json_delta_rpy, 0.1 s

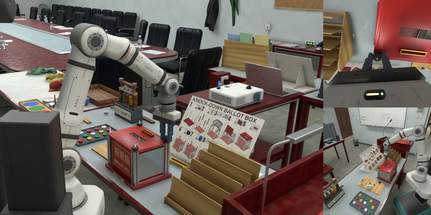R 330 -351 182, 0 0 -100, 65 76 0, 25. Base. Camera -964 -350 755, 95 1 -32, 2 -100 2

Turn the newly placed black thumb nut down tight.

{"arm": {"grip": 0.32}}
